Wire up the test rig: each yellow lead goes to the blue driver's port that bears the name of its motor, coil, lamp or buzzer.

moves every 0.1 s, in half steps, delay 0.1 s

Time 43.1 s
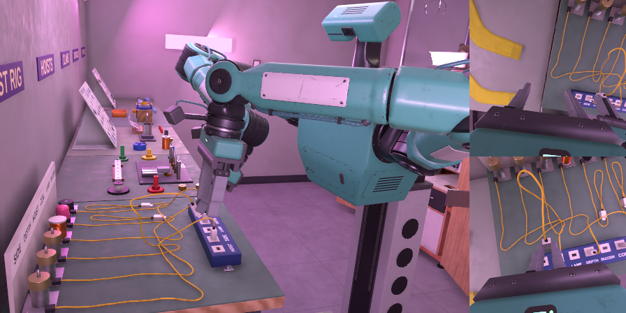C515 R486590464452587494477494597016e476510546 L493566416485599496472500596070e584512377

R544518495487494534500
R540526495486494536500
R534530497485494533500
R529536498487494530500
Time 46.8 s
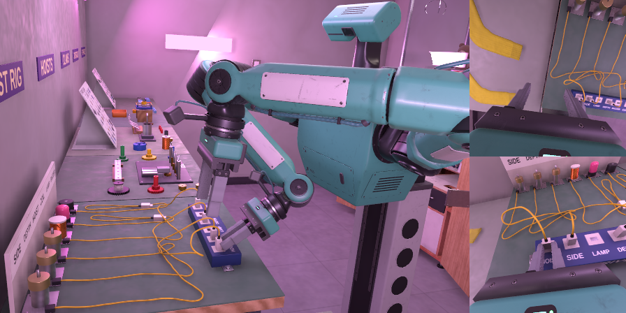C515 R499609461421557478473500596016e486522521 L493566416485599496472500596070e584512377

hold
hold
hold
R502496504
R504482505
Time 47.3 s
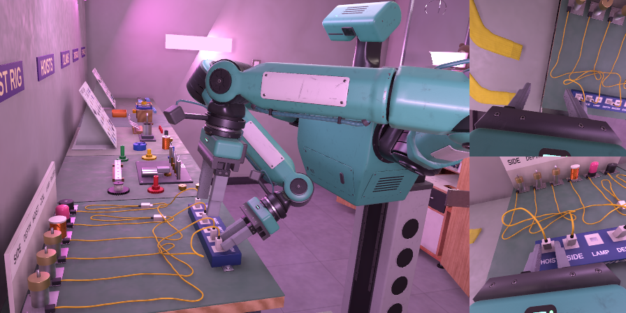C515 R499609461421558478473500596028e486522521 L493566416485599496472500596070e584512377

R504462509499500497500
R502446517502502489500
R495440525503502479500
R485444530506502469500
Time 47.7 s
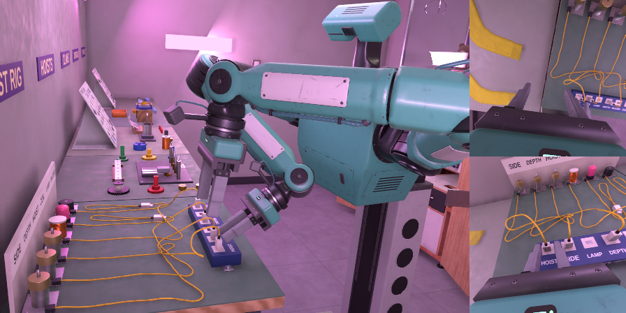C515 R500602462423560479473500596028e485517525 L493566416485599496472500596070e584512377

R475452536507502465500
R468458539508504463500
R464464542508504463500
R462472543506502462500
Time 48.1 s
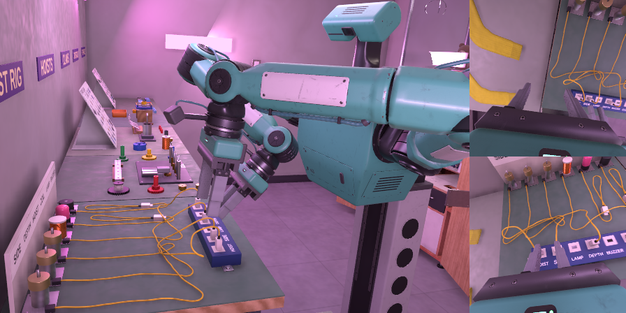C515 R495592469439578483475502597028e476511544 L493566416485599496472500596070e584512377

R459478543506502462500
R456482544508502463500
R456484544507504465500
R456488544507504465500
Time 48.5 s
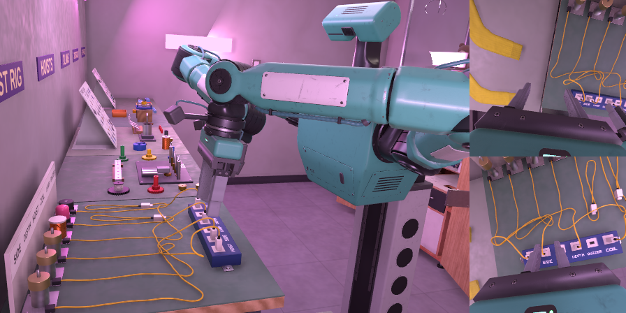C515 R486587478463592488477503597028e468513565 L493566416485599496472500596070e584512377

R456492544508502463500
R453496545508502463500
R452500544508504463500
R453504545508504463500
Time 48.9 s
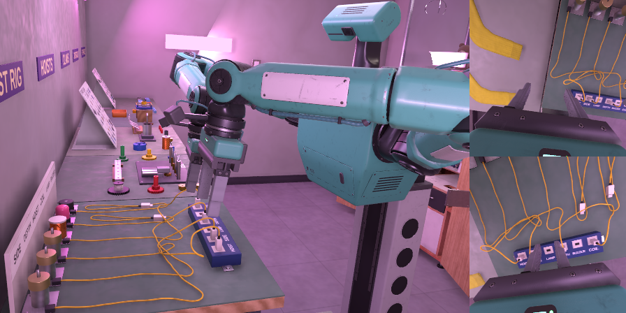C515 R477586487488599494480504598028e465519580 L493566416485599496472500596070e584512377

R452506544508502463500
R453508542507502465500
R455512541507502465500
R455516541508504463500
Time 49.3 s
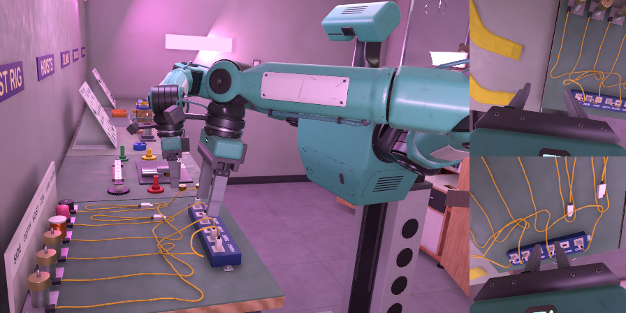C515 R466587495515599499483504599028e463527588 L493566416485599496472500596070e584512377

R456520540508504463500
R457526538507502465500
R458530536508502463500e496540484
R463536532508502463500e495540472
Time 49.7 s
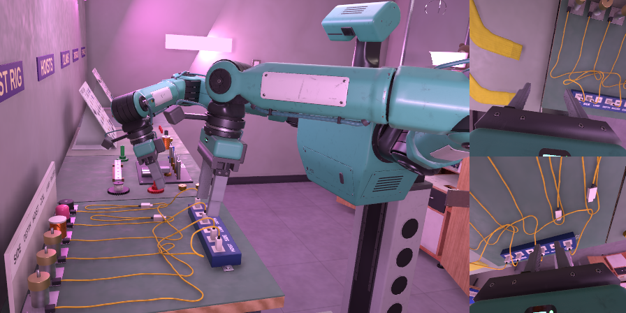C515 R458591503538593503486503599028e462535590 L493566416485599496472500596070e584512377

R468542528507502465500
R474550524506502469500
R482552520506502473500
R490546513505502484500
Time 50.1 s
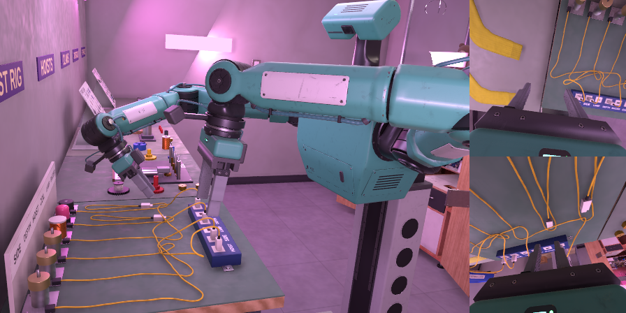C515 R450601509563577506489501599028e462544585 L493566416485599496472500596070e584511377

R496538507501500494500
R500520504
R502506501
hold
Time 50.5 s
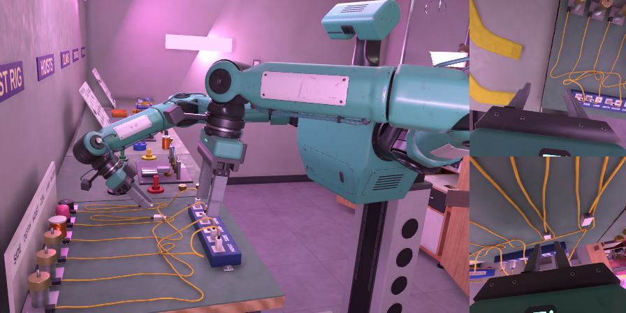C515 R448609511569572507489500599028e462550582 L493566416485599496472500596070e584511377

hold
hold
hold
R510512503501500503500
R518526506501500505500
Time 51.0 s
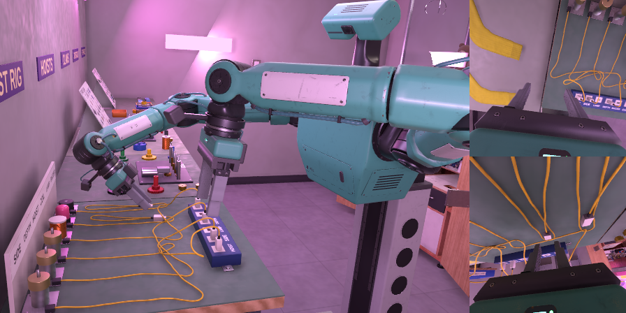C515 R448609511569572508489500599028e462550582 L493566416485599496472500596070e584511377

R527534506500500507500
R533530507500500507500
R537520508501500505500
R538510506
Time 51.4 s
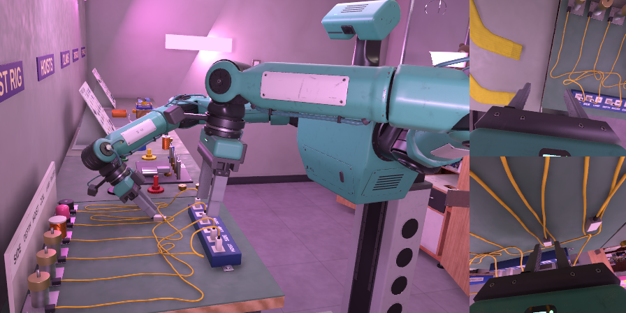C515 R453615512566575508489499599028e462552586 L493566416485599496472500596070e584511377

R532504505499500502500
R521500503
R503498502
R488498500
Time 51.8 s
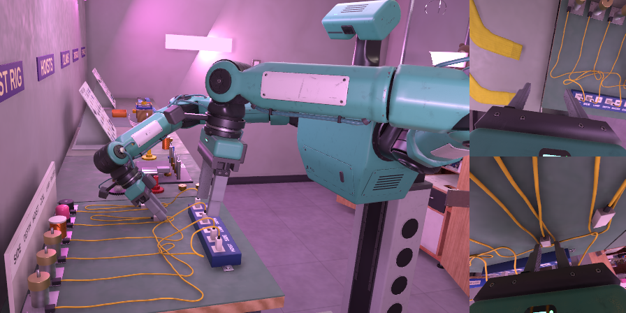C515 R459617512564576508489499599028e462553590 L493566416485599496472500596070e584511377

R482498499
R485498498
hold
R497498501
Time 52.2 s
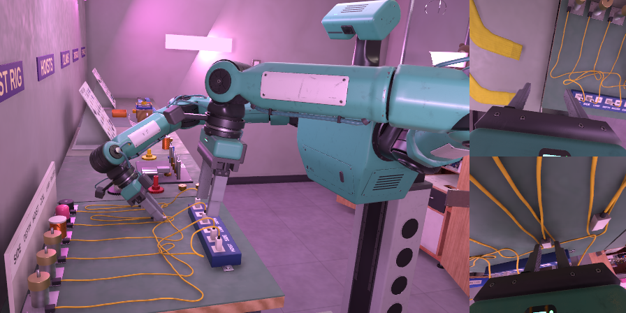C515 R456617512565576508489499599028e462553588 L493566416485599496472500596070e584511377

hold
R501498503500500500472
hold
hold
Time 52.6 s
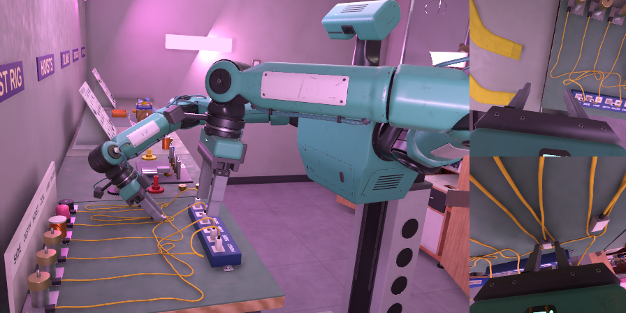C515 R455617512565576508489499599020e462553587 L493566416485599496472500596070e584511377

R502498501
R493494500
R480486498
R471468497499500502500
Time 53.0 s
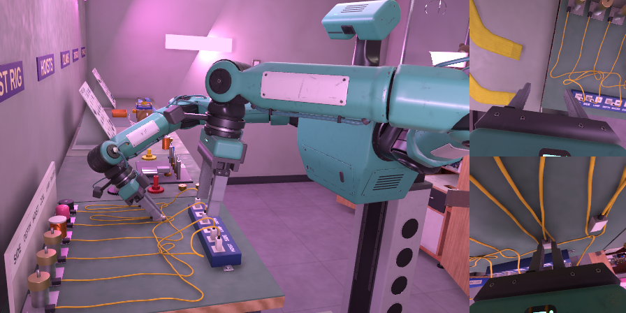C515 R454616512565576508489499599016e462553587 L493566416485599496472500596070e584511377

R471446497499500506500e496470484
R478434499498498515500e499452502
R490430501496498528500
R504434498492496534500
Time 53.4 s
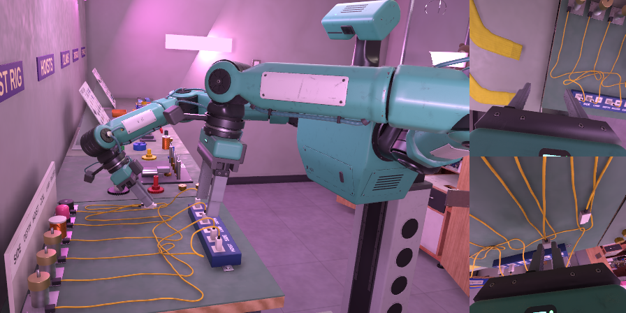C515 R448605511559580508488499599016e462547586 L493566416485599496472500596070e584511377

R515440495492496537500
R526448487492496537500
R537456480492496537500
R546466476491496536500
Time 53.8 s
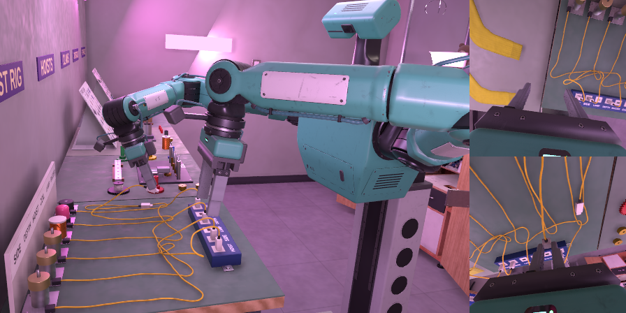C515 R451595509538592505486501599016e462536594 L493566416485599496472500596070e584511377

R550472473491496536500
R550478473491498536500e505462499
R551482472492498537500
R554486471492496537500
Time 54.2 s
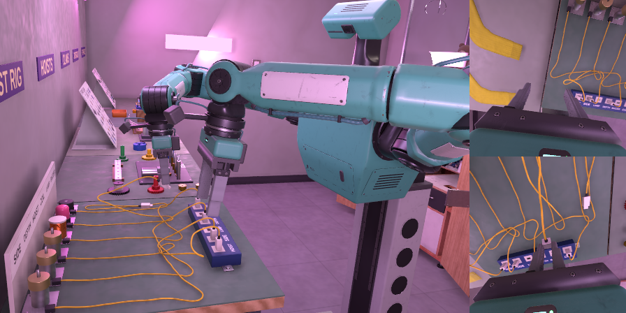C515 R462589503508600499483503598016e464528596 L493566416485599496472500596070e584511377

R554488471492496537500
R555494472492496537500
R554496471492496537500
R554500471492496537500
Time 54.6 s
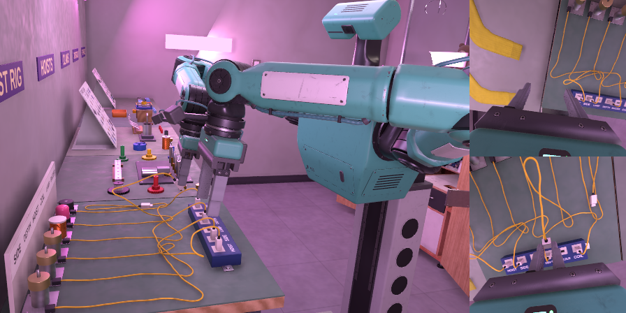C515 R473587496481598493479503598016e464520591 L493566416485599496472500596070e584511377

R554506471492496537500
R553514473492496537500
R550520473492496537500
R546528476492496537500
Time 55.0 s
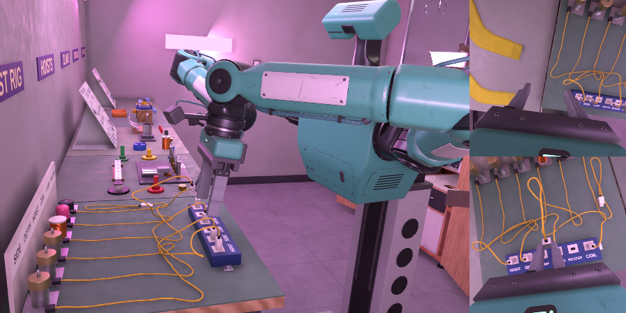C515 R483589490456589487476502597016e465516578 L493566416485599496472500596070e584511377

R540538479491496539500
R530546485492496534500
R522550490493498528500
R514546496496498519500
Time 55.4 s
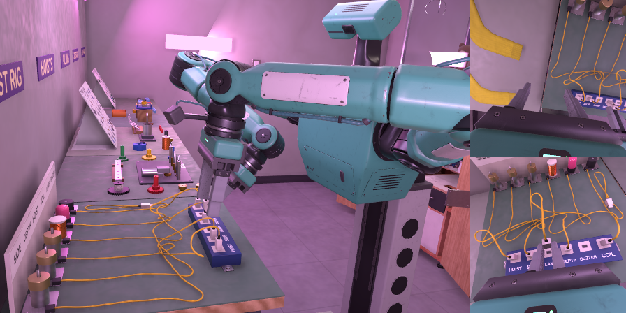C515 R491597485435574481473501596016e468517559 L493566416485599496472500596070e584511377

R507534500
R502520504
R501510503
R501504503
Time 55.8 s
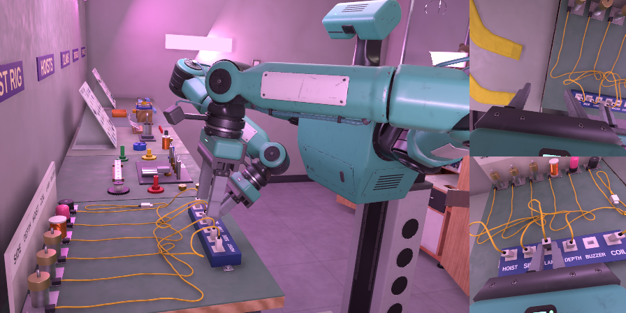C515 R492604485431570480472500596016e469522551 L493566416485599496472500596070e584511377

hold
hold
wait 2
R501504503500502504500
R501508503499502506500
